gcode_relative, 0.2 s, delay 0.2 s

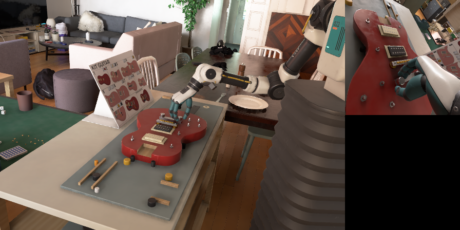R 469 -328 79, 0 -2 -100, 92 38 -1, 26, tips 15 26 124, 23 67 126, 6 68 125, -10 40 66, -22 39 59. Base. Camera 607 865 604, -8 -91 -40, -100 5 9

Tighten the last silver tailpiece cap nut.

G91 G1 X0.8 Y0.1 Z-0.6 A0.3 B-0.1 C22.4 S25.9
